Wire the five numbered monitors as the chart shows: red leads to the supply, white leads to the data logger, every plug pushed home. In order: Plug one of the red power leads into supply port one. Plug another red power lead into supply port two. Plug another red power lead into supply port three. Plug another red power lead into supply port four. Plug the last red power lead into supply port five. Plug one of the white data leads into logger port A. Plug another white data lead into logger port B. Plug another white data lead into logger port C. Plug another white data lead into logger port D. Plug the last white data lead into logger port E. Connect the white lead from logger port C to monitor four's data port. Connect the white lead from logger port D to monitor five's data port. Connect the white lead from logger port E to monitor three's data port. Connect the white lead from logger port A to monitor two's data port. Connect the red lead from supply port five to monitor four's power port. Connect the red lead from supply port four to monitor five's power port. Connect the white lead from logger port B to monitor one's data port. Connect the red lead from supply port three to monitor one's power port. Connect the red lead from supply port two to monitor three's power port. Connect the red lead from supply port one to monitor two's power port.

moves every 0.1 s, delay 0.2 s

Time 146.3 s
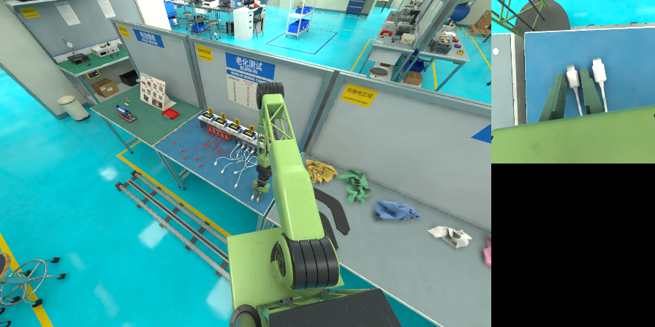C552 R522773379483586452406500533026e530608441 E490552

hold
hold
hold
hold
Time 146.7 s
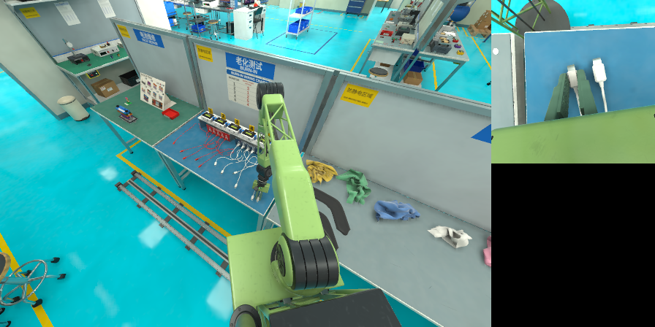C552 R522773379484586452406500533016e530608441 E490552

R500494501
R499486501500501500500
R495479502500505500500
R489475504500510500500
R482472510500518500500
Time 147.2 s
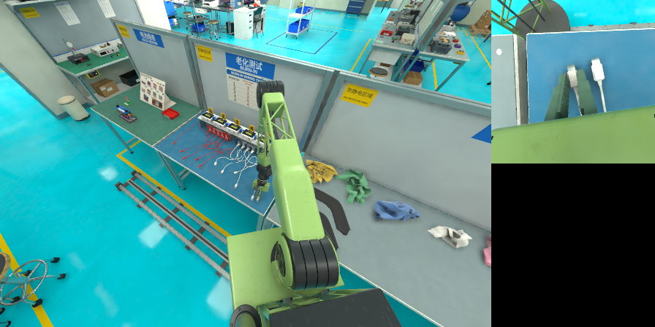C552 R522770380483586453406500534016e530604440 E490552

R476472515500524500500
R472479524500528500500
R469488531500530501500
R469495537500530501500
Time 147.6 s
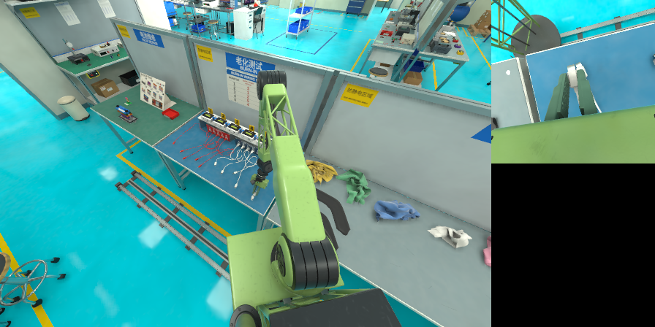C552 R514759384472587458418501557016e530591438 E490552

R471499541500530501500
R474501544501531500500
R477501546501531500500
R481501547501530501500
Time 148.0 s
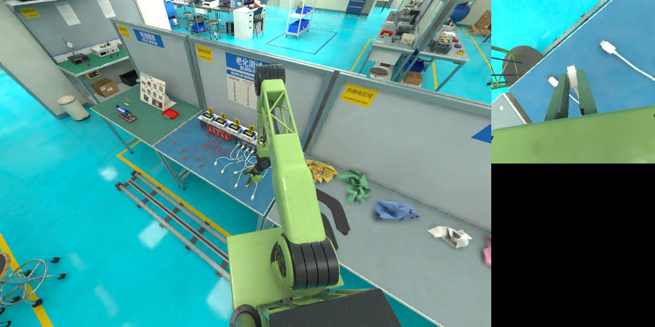C552 R501755399457586474451501587016e527587436 E490552

R485501548501530501500
R489501549501531500500
R492500548500531500500
R496500547501531500500
